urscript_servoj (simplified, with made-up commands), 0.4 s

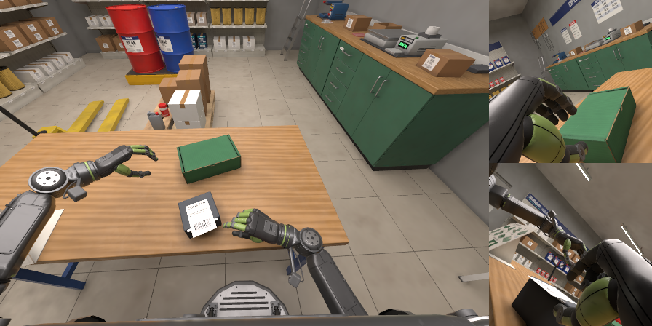R joints -15 13 -17 112 104 -55 -90, 297 36 898, 22 84 -49, 12 48 87, 21, tips 15 21 124, 15 72 126, 6 44 75, -10 40 66, -21 39 59. L joints 1 54 5 100 112 -47 -44, 483 311 985, 34 -54 -77, -69 41 -59, 37, tips 15 -21 124, 21 -74 125, 4 -73 125, -13 -74 122, -27 -75 109. Torso joints 450. Base. Head -1 48. Camera 99 1 1417, 67 -1 -74, -2 -100 0
right: servoj([-0.2560, 0.2221, -0.2977, 1.9558, 1.8104, -0.9575, -1.5757])
right: rq_move(199)
right: set_thumb([0.015, 0.021, 0.124])
right: set_index([0.015, 0.072, 0.126])
right: set_middle([0.006, 0.044, 0.075])
right: set_ring([-0.010, 0.040, 0.066])
right: set_little([-0.021, 0.039, 0.059])
left: servoj([0.0226, 0.9467, 0.0915, 1.7455, 1.9512, -0.8213, -0.7694])
left: rq_move(155)
left: set_thumb([0.015, -0.021, 0.124])
left: set_index([0.021, -0.074, 0.125])
left: set_middle([0.004, -0.073, 0.125])
left: set_ring([-0.013, -0.074, 0.122])
left: set_little([-0.027, -0.075, 0.109])
set_torso([0.450])
set_base([0.000, 0.000, 0.0000])
set_head([-0.0171, 0.8366])

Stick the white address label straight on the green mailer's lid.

right: servoj([-0.1487, 0.2207, -0.4836, 1.8334, 1.8503, -0.8041, -1.6627])
right: set_index([0.015, 0.071, 0.126])
right: set_middle([0.007, 0.044, 0.074])
right: set_ring([-0.010, 0.041, 0.066])
right: set_little([-0.021, 0.039, 0.060])
left: servoj([0.0219, 0.9459, 0.0920, 1.7446, 1.9518, -0.8216, -0.7713])
left: set_thumb([0.016, -0.020, 0.124])
left: set_middle([0.004, -0.074, 0.126])
set_base([0.000, 0.000, 0.0001])
